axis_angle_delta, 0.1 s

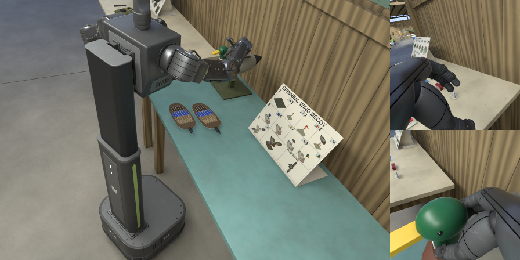R 666 53 1042, -26 56 -79, 93 37 -4, 31, tips 14 12 105, 21 56 106, 5 55 105, -9 36 47, -18 35 43. L 545 429 1086, 57 -22 -79, -66 -69 -29, 50, tips 12 -7 104, 20 -70 105, 6 -70 105, -8 -34 55, -18 -33 50. Base. Camera -621 -886 1888, 56 48 -67, 70 -71 8

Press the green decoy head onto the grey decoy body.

right position: 0.0 0.0 -0.1; rotation: 0.54 0.40 0.74 0.1; gripper: 3.3; thumb: 0.0 -0.1 0.0; index: 0.0 0.1 0.0; middle: 0.0 0.2 0.0; ring: 0.0 -0.1 0.0; little: 0.0 0.0 0.0
left position: 0.0 0.0 0.0; gripper: 5.0; thumb: 0.0 0.0 0.0; index: 0.0 0.0 0.0; ring: 0.0 0.0 0.0; little: 0.0 0.0 0.0
base: 0.0 0.0 0.0
